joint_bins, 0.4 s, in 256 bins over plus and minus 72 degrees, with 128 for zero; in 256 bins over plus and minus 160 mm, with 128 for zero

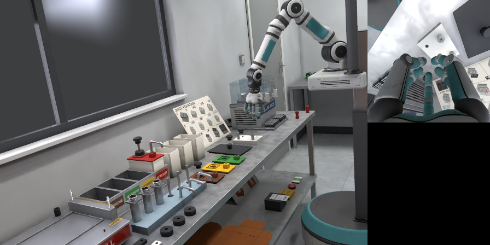R joints -41 36 113 -20 31 62, 459 293 161, 14 -12 -98, 99 -5 15, 27, tips 0 -21 147, 21 -7 147, 13 18 146, -13 17 147, -21 -7 147. Torso joints 762. Base. Camera -358 2139 616, 57 -79 -21, -82 -56 -14

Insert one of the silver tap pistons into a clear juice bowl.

121 141 116 124 128 134 44 128 128 128 128 128 128 128 128 128 128 128 128 128 128 128 128 128 128 128
